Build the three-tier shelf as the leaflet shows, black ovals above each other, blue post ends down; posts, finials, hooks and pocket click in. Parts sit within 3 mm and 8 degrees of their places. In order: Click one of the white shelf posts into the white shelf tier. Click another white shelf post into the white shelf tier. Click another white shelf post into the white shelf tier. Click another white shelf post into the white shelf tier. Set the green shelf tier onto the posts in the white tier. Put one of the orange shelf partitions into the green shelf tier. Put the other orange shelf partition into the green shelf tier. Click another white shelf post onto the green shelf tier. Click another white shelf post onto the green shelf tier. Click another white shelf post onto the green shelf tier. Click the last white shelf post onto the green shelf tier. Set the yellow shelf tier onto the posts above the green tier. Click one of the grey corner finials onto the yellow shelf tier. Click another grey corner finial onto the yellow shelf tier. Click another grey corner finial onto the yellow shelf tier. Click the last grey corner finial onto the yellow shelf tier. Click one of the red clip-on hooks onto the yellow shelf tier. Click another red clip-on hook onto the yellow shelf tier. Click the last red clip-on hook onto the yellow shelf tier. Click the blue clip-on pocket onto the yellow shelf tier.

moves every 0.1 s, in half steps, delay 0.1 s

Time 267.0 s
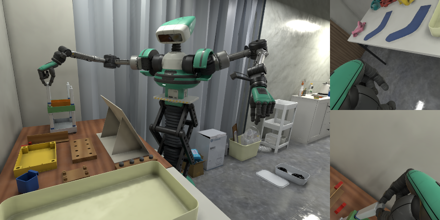C515 R325538519497600499417497444001t515534624i516556625m507545563r490542556l478542551e395502602 L592553426500600500510500599011t515472624i516435625m506457574r490459566l479461560e631476521

R499510498
hold
hold
hold
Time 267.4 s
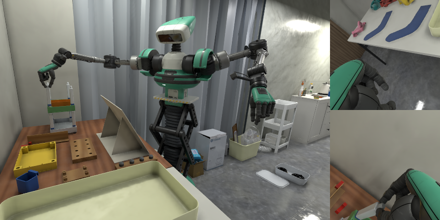C515 R325540519497600499417497444001t515534624i516556625m507545563r490542556l478542551e395503603 L592553426500600500510500599011t515472624i516435625m506457574r490459566l479461560e631476521

R501510502
R500520500
R500528500
R500528500
R501528502
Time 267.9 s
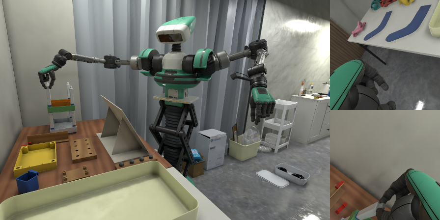C515 R325542519497600498417496444001t515534623i516556625m507545563r490542556l478542551e395503603 L593553426500600500510500599011t515472624i516435625m506457574r490459566l479461560e631476521

R498526501
hold
hold
hold
R498514501
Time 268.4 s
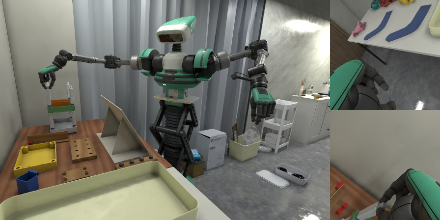C515 R326542519496600497417495444001t515535623i516556625m507545563r490542556l478542551e395503603 L593553426500600500510500599011t515472624i516435625m506457574r490459566l479461560e631476521

R498504501
R498496501
R498490501
R502490499
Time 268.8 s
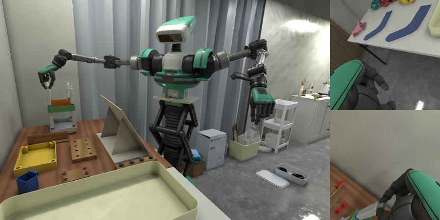C515 R325542519497600499417497444001t515535623i516556625m507545563r490542556l478542551e395503603 L592553426500600500510500599011t515472624i516435625m506457574r490459566l479461560e631476521

hold
R503494501500500500500
hold
hold
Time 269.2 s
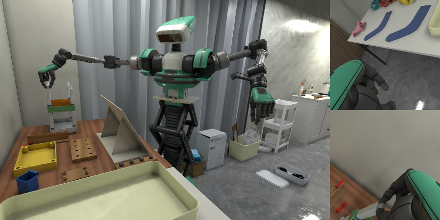C515 R325541519498600499417497444001t515534624i516556625m507545563r490542556l478542551e395503603 L592553426500600500510500599011t515472624i516435625m506457574r490459566l479461560e631476521

hold
R502502499t503523491i504477489m500500501r500501501l500500501
R502508499
Rt501508498i501492498r500501500
Rt500499500i499501500m500500499r500499499l500500499
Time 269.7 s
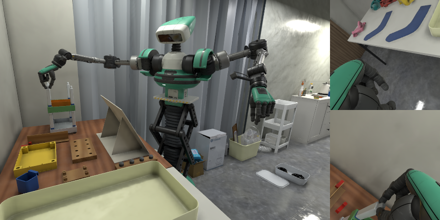C515 R325542519497600499417497444000t515535623i518556625m507545563r490543557l478542552e395503603 L592553426500600500510500599011t515472624i516435625m506457574r490459566l479461560e631476521

Rt500497500i499501500m500500499r500499499 L500500500
Rt500497500i499502499
Rt500497500i499502499
Rt500494500i499507499m500500502r500500502l501500501
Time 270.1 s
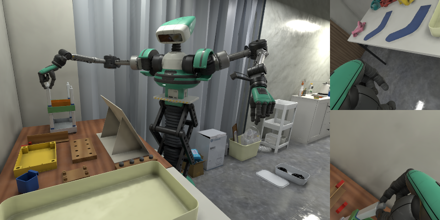C515 R325542519498600499417497444005t515532624i516558625m507545563r490542556l477542551e395503603 L592553426500600500510500599011t515472624i516435625m506457574r490459566l479461560e631476521

Rt500492501i499512500r500500504l501498503
Rt500494501i499509501m500499507r500499503l501498506
Rm500497506r500499506l500499504
Rm499499508l500500502
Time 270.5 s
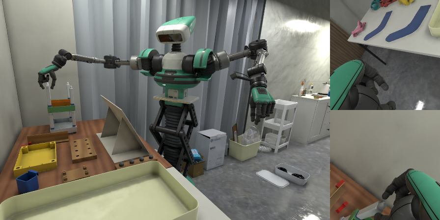C515 R326542519498600499417497444017t514525624i515569625m507544567r490541560l478540555e395503603 L592553426500600500510500599011t515472624i516435625m506457574r490459566l479461560e631476521

Rr500500504l500500502
Rr500500502
Rm500501502r500500502
Rr500500502l501500502
Rm500500501
R500488500
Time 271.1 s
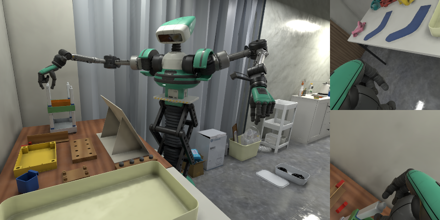C515 R325542519498600499417497444017t514524625i515570626m506544574r490540565l478540558e395503603 L592553426500600500510500599011t515472624i516435625m506457574r490459566l479461560e631476521

R500466500l500499501
R500450500
R500450500
R500464500
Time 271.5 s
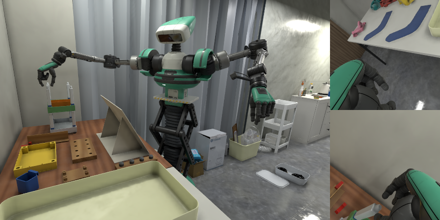C515 R325537519497600499417497444017t514524625i515570626m506543574r490540566l478539559e395502602 L592553426500600500510500599011t515472624i516435625m506457574r490459566l479461560e631476521

R500482500
hold
hold
hold
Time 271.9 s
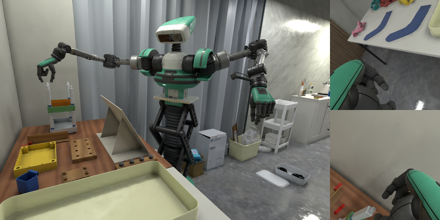C515 R325532519498600499417497444017t514524625i515570626m506543574r490540566l478539560e395501601 L592553426500600500510500599011t515472624i516435625m506457574r490459566l479461560e631476521

Rt501499500i500502500m500500501
Rt500491502i501511502m500501512r500499505l501500501
Rt500479502i501520502m499510532r499501525l502498514
Rt500469499i505529499m497538547r497527550l499510538
Rt501472496i503525496m497559538r497560549l494541547
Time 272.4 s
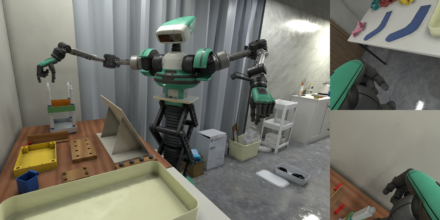C515 R325532519498600499417497444040t514511627i516585628m505547596r489538581l480537568e395501601 L592553426500600500510500599011t515472624i516435625m506457574r490459566l479461560e631476521

Rm499552519r499559530l492564529
Rt500492498i503507498m500529503r500536508l494555506
Rm501511499r501515499l498530493
Ri502501500r500509499l500510495
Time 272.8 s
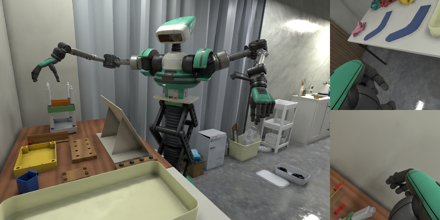C515 R325532519498600499417497444096t515488623i519605624m504603626r488598623l472594607e395501601 L592553426500600500510500599011t515472624i516435625m506457574r490459566l479461560e631476521

hold
Rr500504499 B500500502
B501501511
B502503527
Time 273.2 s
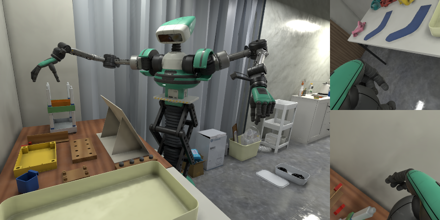C515 R326532518498600499418497443096t515488623i521606624m504606625r488607622l472604602e395501601 L593553426500600500510500600011t515472624i516435625m506457574r490459566l479461560e631476521

B503505544
B503506558
B504507567
B504507572
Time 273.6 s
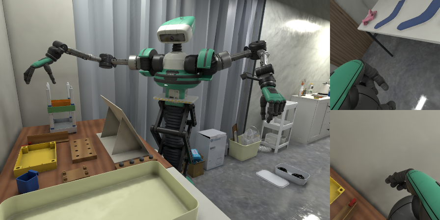C515 R333532496498600498424497435096t515488623i521606624m504606625r488607622l472604602e393501586 L608553433500600500499500600011t515472624i516435625m506457574r490459566l479461560e636476532

B504507572
B503507567
B503506557
B502504542
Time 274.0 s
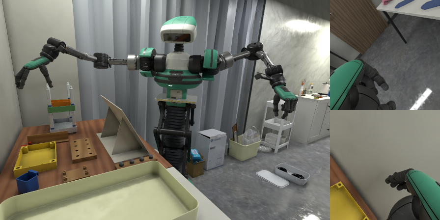C515 R354532455498600498440497420096t515488623i521606624m504606625r488607622l472604602e393501558 L637553453500600500477500597011t515472624i516435625m506457574r490459566l479461560e642476553

B502502525
B502501513
B503498516
B506496530
